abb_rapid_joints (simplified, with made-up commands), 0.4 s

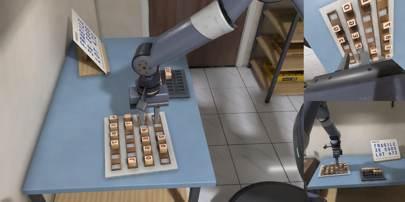R joints -6 58 69 0 53 73, 598 61 70, -1 0 -100, 92 40 -1, 32. Torso joints 549. Camera 406 643 698, 22 -71 -67, -96 -29 -1
MoveAbsJ [-6.5,58.1,69.3,-0.3,52.8,73.1], v10, fine, tool0;
g_MoveTo 32.0;
Set_torso [549.0];

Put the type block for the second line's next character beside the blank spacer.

MoveAbsJ [-11.1,60.3,67.7,0.3,52.4,76.5], v150, fine, tool0;
